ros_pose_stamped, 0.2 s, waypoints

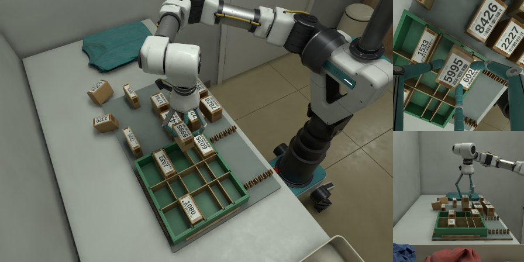R 543 -151 178, 0 -7 -100, -100 -1 0, 51, tips 0 -35 201, 25 16 201, -26 16 200. Base. Camera 751 301 875, -28 -50 -82, -87 50 -1
pose: {position: {x: 0.5426, y: -0.1511, z: 0.1776}, orientation: {x: 0.709, y: -0.704, z: 0.026, w: 0.023}}
gripper: {position: 0.0505}
thumb: {thumb_x: 0.0000, thumb_y: -0.0352, thumb_z: 0.2008}
index: {index_x: 0.0246, index_y: 0.0162, index_z: 0.2005}
middle: {middle_x: -0.0256, middle_y: 0.0161, middle_z: 0.1999}
base: {forward: 0.0000, left: 0.0000, turn_left: 0.000}

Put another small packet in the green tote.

pose: {position: {x: 0.5003, y: -0.0742, z: 0.1775}, orientation: {x: 0.709, y: -0.703, z: 0.036, w: 0.039}}
gripper: {position: 0.0356}
thumb: {thumb_x: 0.0000, thumb_y: -0.0106, thumb_z: 0.1953}
index: {index_x: 0.0111, index_y: -0.0008, index_z: 0.1950}
middle: {middle_x: -0.0130, middle_y: -0.0007, middle_z: 0.1946}
